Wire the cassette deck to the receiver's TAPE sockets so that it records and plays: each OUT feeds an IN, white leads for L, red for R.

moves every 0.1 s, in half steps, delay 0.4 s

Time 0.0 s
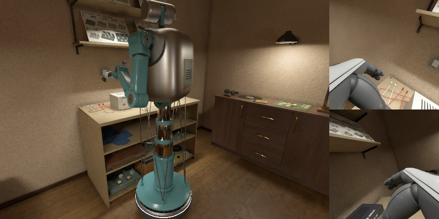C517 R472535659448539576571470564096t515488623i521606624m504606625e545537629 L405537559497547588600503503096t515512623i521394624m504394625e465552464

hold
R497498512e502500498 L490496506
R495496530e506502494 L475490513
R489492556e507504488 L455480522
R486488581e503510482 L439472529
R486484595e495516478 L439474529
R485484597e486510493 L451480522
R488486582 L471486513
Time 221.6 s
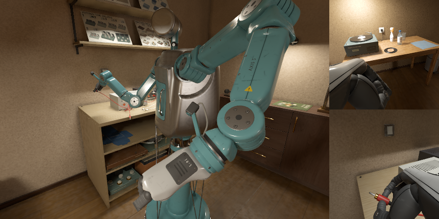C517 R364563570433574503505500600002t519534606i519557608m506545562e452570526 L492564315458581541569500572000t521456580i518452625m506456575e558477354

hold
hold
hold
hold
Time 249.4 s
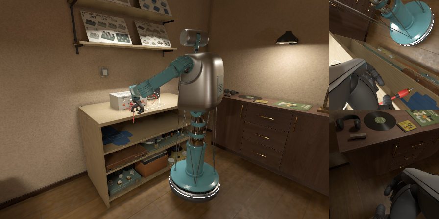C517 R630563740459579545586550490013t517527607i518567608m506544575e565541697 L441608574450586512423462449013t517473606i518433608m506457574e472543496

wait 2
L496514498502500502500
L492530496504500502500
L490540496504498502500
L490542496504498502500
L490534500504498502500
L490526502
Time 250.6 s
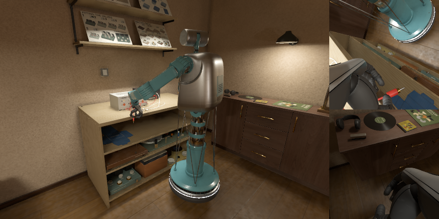C517 R630563740459579545586550490013t517527607i518567608m506544575e565541697 L437618573448584514425463446013t517473606i518433608m506457574e474546497

L494508502
hold
hold
hold
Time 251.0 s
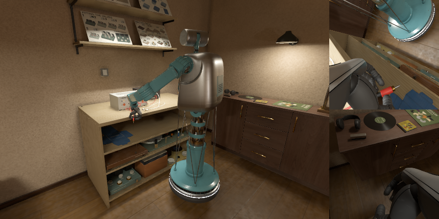C517 R630563740460579545586550490013t517527607i518567608m506544575e565541697 L435622574448584514425463446013t517473606i518433608m506457574e474548499

hold
Lt501498500i500502500
Lt501495500i500505500
hold
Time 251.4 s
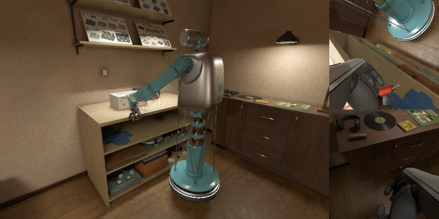C517 R630563740460579545586550490013t517527607i518567608m506544575e565541697 L435623574448584514425462446013t517473606i518433608m506457574e474549499

Li500505500
Li501505500
Lt500499500i501505500
Lt500498500i501505500
Lt500497500i501505500
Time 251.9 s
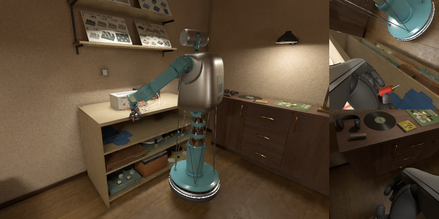C517 R630563740459579545586550490013t517527607i518567608m506544575e565541697 L435623574448584514425462446007t518469606i518437608m506457574e474549499

Lt500499499i500502499
Lt501493496i501507495m500500498
Lt501487492i502512491m500500497
Lt502485492i503514491m500500497
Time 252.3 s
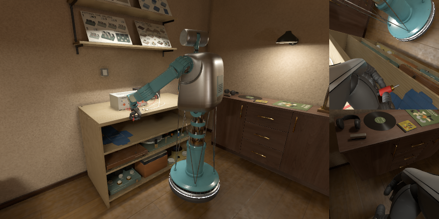C517 R630563740459579545586550490013t517527607i518567608m506544575e565541697 L435623574448584514425462446003t518467607i519442608m506457574e474549499

Lt502485492i503515491m500500497
Lm500500497
Lt502485492i503515491m500500497
Lm500500497
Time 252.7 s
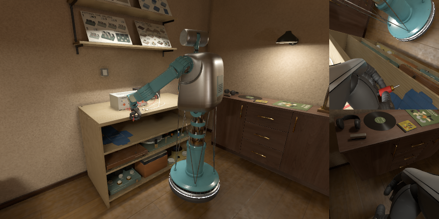C517 R630563740460579545586550490013t517527607i518567608m506544575e565541697 L435623574448584514425462446001t518466606i519444607m507457573e474549499

hold
Lm500500497
hold
L500498500m500500497
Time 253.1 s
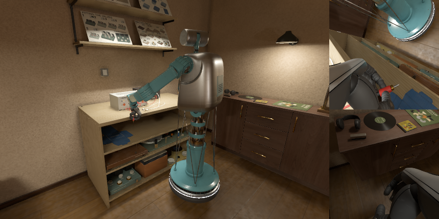C517 R630563740460579545586550490013t517527607i518567608m506544575e565541697 L435623574448584514425462446000t518465606i519444608m507456569e474549499

L500486500
L500472498
L502460498m500499498
L502456500500502502500
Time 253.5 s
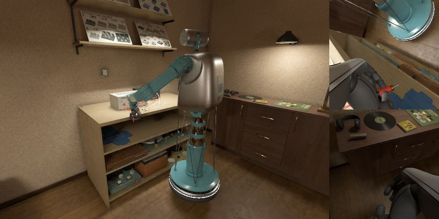C517 R630563740460579545586550490013t517527607i518567608m506544575e565541697 L435623574448584514425462446000t518465606i519444608m507456566e474549499

L498446510498508504500
L491436520498514506500
L489426528496516508500
L489422531496520508500
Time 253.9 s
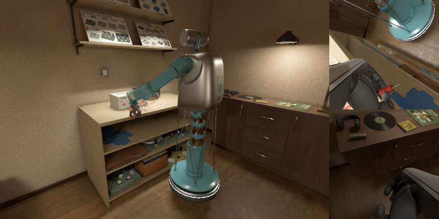C517 R630563740459579545586550490013t517527607i518567608m506544575e565541697 L435616574448584514425462446000t518465606i519444608m507456563e473546498

L490422536496524510500
L490424538493528512500
L492436536493532514500
L495450532493534516500
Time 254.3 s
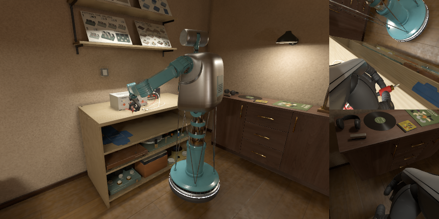C517 R630563740460579545586550490013t517527607i518567608m506544575e565541697 L434602578445582518422457455001t518465606i519444608m507455562e470542498

L497462530493534516500
L495466528493534516500
L495468528493534516500
L497470526493534516500
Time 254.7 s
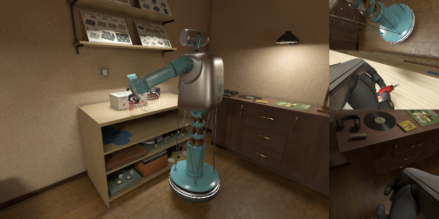C517 R630563740460579545586550490013t517527607i518567608m506544575e565541697 L432587586443577527418448475001t518465606i519444608m507455562e465539505

L497470526493534516500
L497468526493534516500
L497468528493534516500
L499472526493534516500
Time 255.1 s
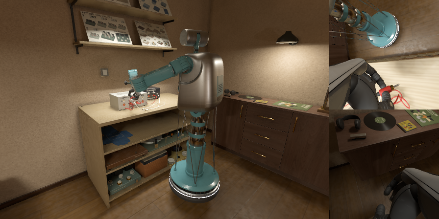C517 R630563740460579545586550490013t517527607i518567608m506544575e565541697 L431579593442572538422438498001t518465606i519444608m507455562e462536511

L501476526493534516500
L505480524493534516500
L509486524491534516500
L513490525493534516500
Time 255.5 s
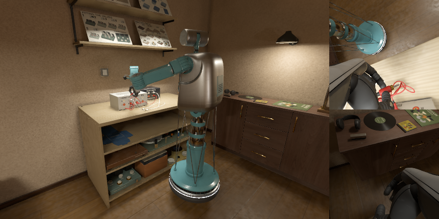C517 R630563740460579545586550490013t517527607i518567608m506544575e565541697 L430572599446567550433429523001t518465606i519444608m507455562e459533518

L515490523493534516500
L515492523493534516500
L513492523493534516500
L515492525493534514500
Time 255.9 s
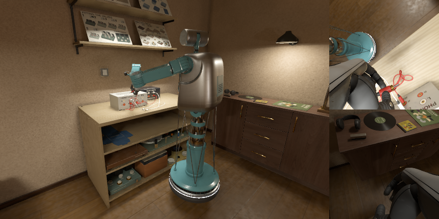C517 R630563740460579545586550490013t517527607i518567608m506544575e565541697 L432569604451565558448425540001t518465606i519444608m507455562e457531521

L515492525493534514500
L515492525493534516500
L521492529493534516500
L528492535493534516500
